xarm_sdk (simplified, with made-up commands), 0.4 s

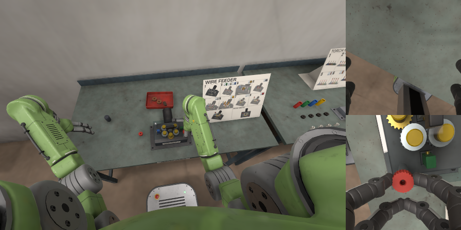R 415 -140 124, 0 0 -100, 99 -13 0, 18, tips 18 -17 146, 18 17 146, -18 5 145, -18 -4 145. L 419 424 208, 0 0 -100, 49 -87 0, 126, tips 18 74 147, 18 -74 147, -18 -74 147, -18 74 147. Base. Head -8 58. Camera 100 -7 830, 52 -8 -85, -14 -99 0
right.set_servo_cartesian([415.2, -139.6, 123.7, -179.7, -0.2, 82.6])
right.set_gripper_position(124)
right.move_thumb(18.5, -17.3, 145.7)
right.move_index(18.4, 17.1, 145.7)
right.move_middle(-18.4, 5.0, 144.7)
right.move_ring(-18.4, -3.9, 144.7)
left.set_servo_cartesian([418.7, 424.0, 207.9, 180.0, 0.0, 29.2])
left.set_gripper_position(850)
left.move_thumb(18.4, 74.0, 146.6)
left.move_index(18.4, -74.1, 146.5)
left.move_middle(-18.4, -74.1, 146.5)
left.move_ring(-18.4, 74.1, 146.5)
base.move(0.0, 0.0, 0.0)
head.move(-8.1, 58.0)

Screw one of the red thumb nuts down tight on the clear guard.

right.set_servo_cartesian([415.1, -139.8, 123.2, -179.7, -0.2, 82.6])
right.set_gripper_position(24)
right.move_thumb(19.0, 16.9, 125.6)
right.move_index(17.4, -29.7, 112.7)
right.move_middle(-18.4, -38.0, 108.7)
right.move_ring(-18.4, 39.0, 107.8)
left.set_servo_cartesian([418.6, 423.0, 211.0, 180.0, 0.0, 29.2])
base.move(0.1, 0.0, 0.0)
head.move(-8.2, 57.8)
